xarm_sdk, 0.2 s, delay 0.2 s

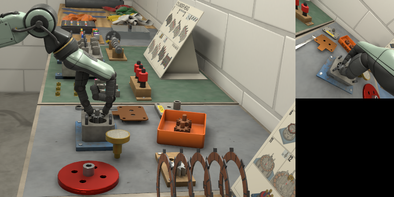R 490 207 73, 4 3 -100, 89 44 5, 9, tips 20 36 148, 21 77 150, 8 52 85, -14 49 78. Camera 911 -761 452, -27 91 -31, 95 30 5
arm.set_servo_cartesian([489.6, 207.2, 73.3, 177.1, -0.3, 116.4])
arm.set_gripper_position(67)
arm.move_thumb(19.5, 36.4, 148.2)
arm.move_index(20.7, 76.9, 150.4)
arm.move_middle(8.0, 52.3, 85.3)
arm.move_ring(-13.5, 48.5, 77.7)

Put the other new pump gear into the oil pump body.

arm.set_servo_cartesian([515.2, 192.5, 108.1, 177.0, -0.3, 115.4])
arm.set_gripper_position(81)
arm.move_thumb(19.3, 35.1, 148.4)
arm.move_index(20.6, 76.7, 150.3)
arm.move_middle(8.1, 52.5, 89.9)
arm.move_ring(-13.5, 48.3, 79.5)
